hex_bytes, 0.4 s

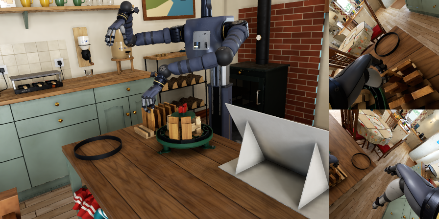R -272 66 1548, 0 100 0, -64 0 -77, 96, tips 15 -12 123, 21 106 124, 4 106 125, -13 107 122, -28 104 102. L -110 416 1321, -1 100 0, 83 0 56, 7, tips 15 -35 124, 24 -58 125, 6 -57 126, -10 -40 61, -21 -40 55. Base. Camera 560, -2 30 95, 100 7 0

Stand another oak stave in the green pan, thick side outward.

80080080080080080000080080080080080080080080080080080080080080080080A806372804805999FFF8008008008008008008008008008018007E17FD7EF7E0800800800
